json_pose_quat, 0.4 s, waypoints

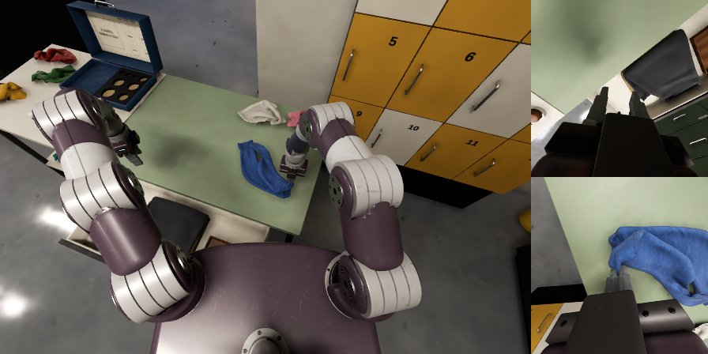R 484 -104 186, 0 0 -100, 26 97 0, 3. L 501 463 315, 1 0 -100, -94 -34 -1, 40. Base. Head 0 60. Camera 11 2 1025, 50 0 -87, 0 -100 0
{"right": {"position": [0.484, -0.104, 0.186], "rotation": [0.002, 0.132, 0.991, 0.000], "gripper": 0.003}, "left": {"position": [0.501, 0.463, 0.315], "rotation": [0.002, -0.818, 0.575, -0.006], "gripper": 0.040}, "base": [0.000, 0.000, 0.000], "head": [-0.002, 1.048]}

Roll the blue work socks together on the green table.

{"right": {"position": [0.483, -0.105, 0.185], "rotation": [0.003, 0.132, 0.991, -0.001], "gripper": 0.000}, "left": {"position": [0.504, 0.454, 0.312], "rotation": [0.002, -0.824, 0.566, -0.011]}}
